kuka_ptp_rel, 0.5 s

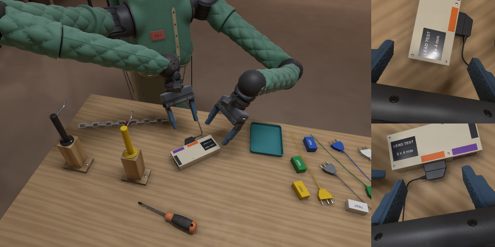R joints -50 137 50 139 -121 65 103, 633 -152 98, 61 0 -79, 0 -100 0, 75. L joints 65 27 -56 109 -96 84 -17, 718 -70 88, 0 -57 -82, -100 0 0, 100. Torso joints 493. Camera 1190 -438 783, -60 31 -74, 47 88 -1

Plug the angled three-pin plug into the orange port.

R: PTP_REL {A1 1.26, A2 -0.37, A3 0.43, A4 0.78, A5 1.47, A6 0.36, A7 -0.36}
L: PTP_REL {A1 0.78, A2 0.17, A3 0.54, A4 0.09, A5 0.91, A6 0.67, A7 0.29}
